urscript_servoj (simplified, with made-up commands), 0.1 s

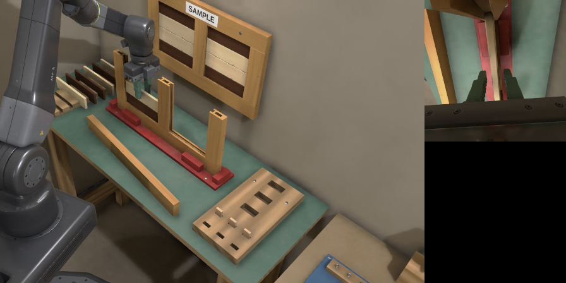R joints -4 41 83 0 56 -67, 579 -31 142, 0 0 -100, 94 -33 0, 28. Torso joints 471. Base. Camera -413 -644 973, 70 25 -66, 40 -91 8
servoj([-0.0662, 0.7149, 1.4476, -0.0021, 0.9811, -1.1695])
rq_move(190)
set_torso([0.471])
set_base([0.000, 0.000, 0.0000])

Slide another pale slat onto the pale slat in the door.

servoj([-0.0652, 0.6957, 1.4387, -0.0021, 1.0090, -1.1705])
set_base([0.000, 0.000, -0.0001])
